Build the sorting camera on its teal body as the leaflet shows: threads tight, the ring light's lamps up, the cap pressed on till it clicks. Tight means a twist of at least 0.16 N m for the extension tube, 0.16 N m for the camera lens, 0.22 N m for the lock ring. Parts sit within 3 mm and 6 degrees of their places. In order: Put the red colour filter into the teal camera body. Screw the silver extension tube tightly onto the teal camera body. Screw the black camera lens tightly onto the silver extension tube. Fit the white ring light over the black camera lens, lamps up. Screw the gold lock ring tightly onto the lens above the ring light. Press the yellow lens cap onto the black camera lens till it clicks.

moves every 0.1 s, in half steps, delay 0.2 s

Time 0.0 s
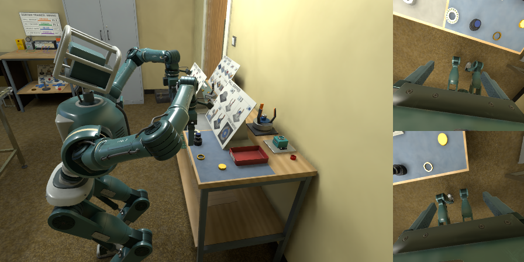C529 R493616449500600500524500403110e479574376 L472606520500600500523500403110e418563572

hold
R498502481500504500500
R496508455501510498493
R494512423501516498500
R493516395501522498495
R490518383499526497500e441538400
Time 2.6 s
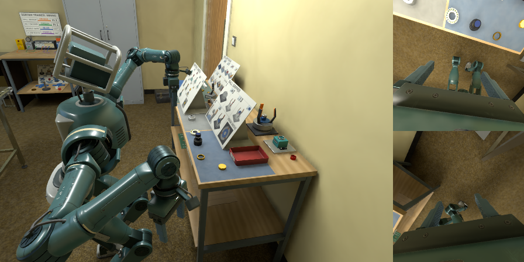C529 R486631347508600495449500414071e418611327 L472606520500600500523500403110e418563572

R490516374496528496500e448454505
R492516375496528496495e466460505
R492516375497528496500
R490518374497528496496
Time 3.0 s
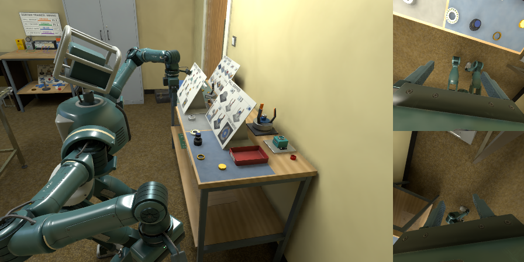C529 R484635320509599492432500426061e407603328 L472606520500600500523500403110e418563571

R489520376495526497500
R489520376495526497495
R492518379496526498500e543508495
R493516389496524498500e551514497
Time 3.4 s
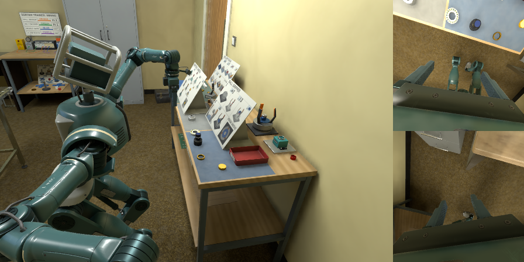C529 R482639292509599488419500442052e409601328 L472606520501600500523500403110e418563572

R496514415496520498500e542508501
R495510444496514498500
R500504473
hold
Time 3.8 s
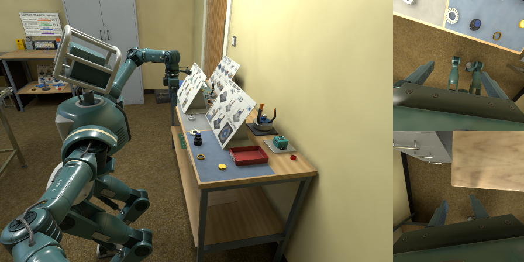C529 R480642273508599485411500455052e419603328 L472606520500600500523500403110e418563572

hold
hold
hold
hold
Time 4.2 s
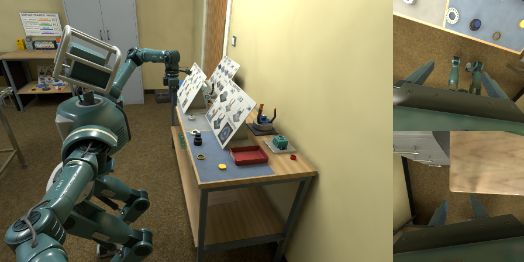C529 R481642272508598485411500455052e419603328 L472606520500600500523500403110e418563571

B501500503
B502499509
B504499518
B506498526
B508497534
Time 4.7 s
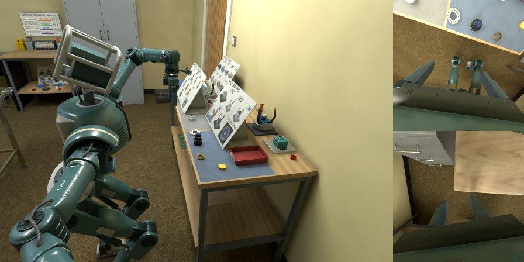C529 R487642274509598485412500452052e424603328 L471606522501600501526500403110e416563572

B510497542
B512497549
B513496555
B514496561
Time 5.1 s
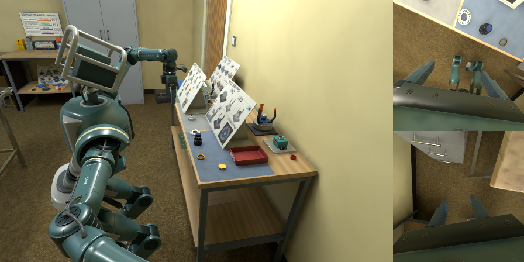C529 R513642288510598486419500442052e444603334 L467606532500600500538500407110e406563575

B516496567
B517496571
B518495575
B518495578
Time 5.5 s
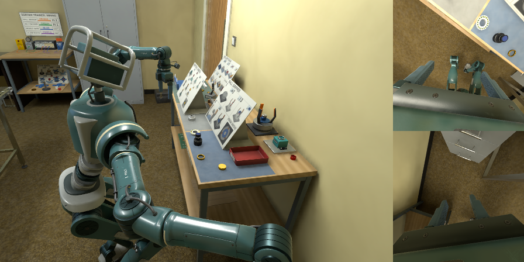C529 R552642316513599489432500427052e475603347 L457606546500600500556500417110e389563576

B519495580
B519495580
B519495580
B519495579
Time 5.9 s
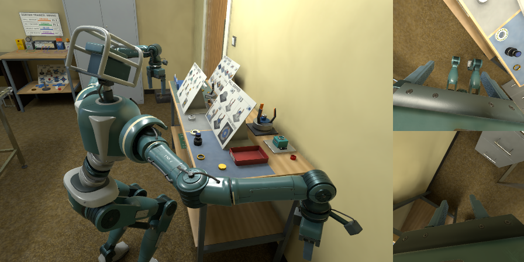C529 R590642361515599492452500412052e508603372 L442606560500600501574500433110e369563572

B519495578
B518495577
B517496573
B516496568
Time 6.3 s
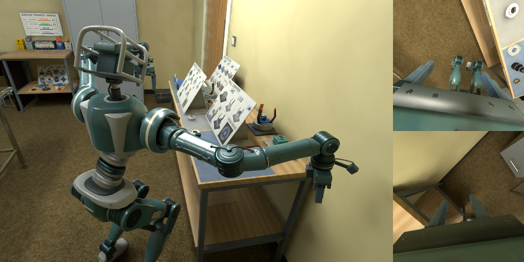C529 R617642412517599496475500403052e534603403 L425606570500600501588500453110e350563564

B515496563
B513496557
B512496551
B511497545
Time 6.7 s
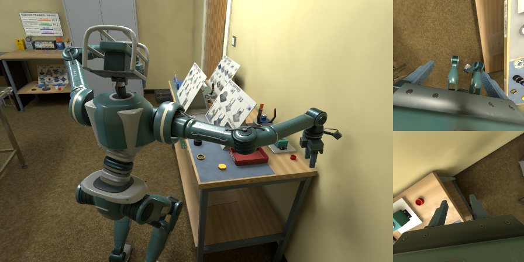C529 R628642457517599499494500400052e549603433 L409606575500600501596500471110e337563554

B509498537
B507498530
B505498521
B503499513
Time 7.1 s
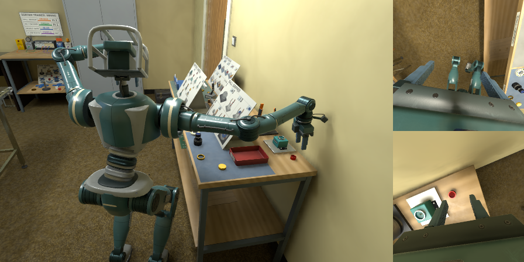C529 R630642486517598501506500400052e555603452 L399606577500600501598500483110e330563548

hold
hold
hold
hold
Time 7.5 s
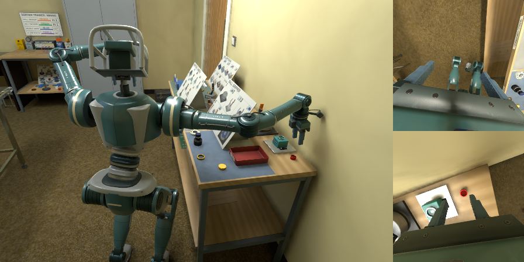C529 R630642491517598502508500400052e555603455 L397606577500600501599500485110e329563546

hold
hold
Re498490498
Re498480498
R500498500e496478498
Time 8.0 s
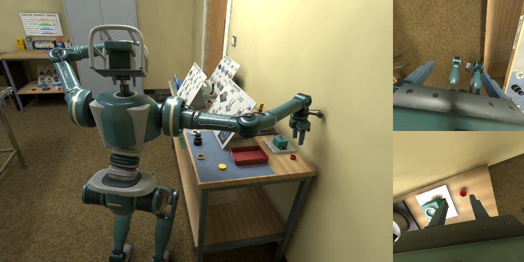C529 R630642491517599502508500400052e555602455 L397606577500600501599500485110e329563546

Re498478500
Re496476500
R500498500e496474500
Re496474502
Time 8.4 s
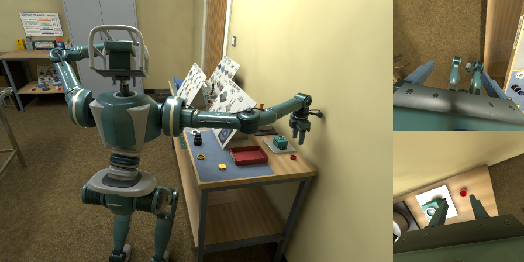C529 R630642491517599502508500400052e555597455 L397606577500600501599500485110e329563546

Re498476504
hold
R502498500
hold
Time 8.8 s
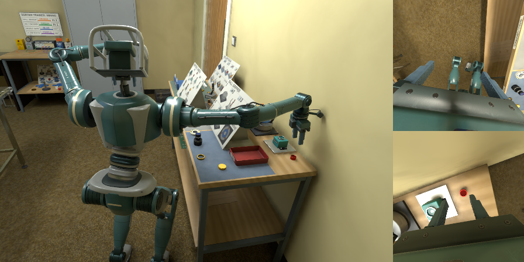C529 R630642491517599502508500400052e554593455 L397606577500600501599500485110e329563546

hold
R499528494
R499552486500502500500
R499556486
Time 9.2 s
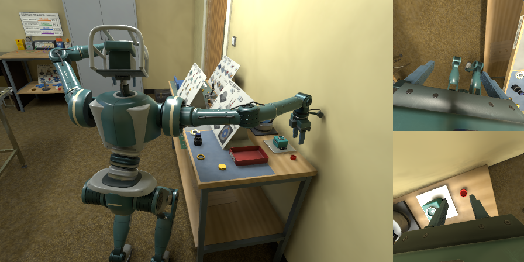C529 R630646490517599502508500400052e554593455 L397606577500600501599500485110e329563546

R499548488500502498500
R499530492
hold
R500502500498500500500
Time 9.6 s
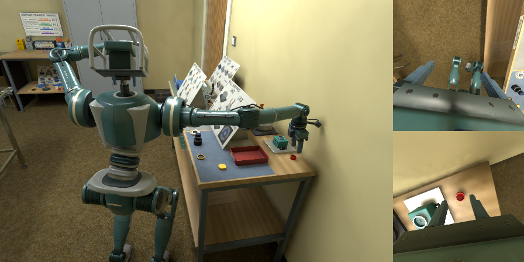C529 R630655488518598502507500400052e553594453 L397606577500600501599500485110e329563546

R500500500
hold
hold
hold
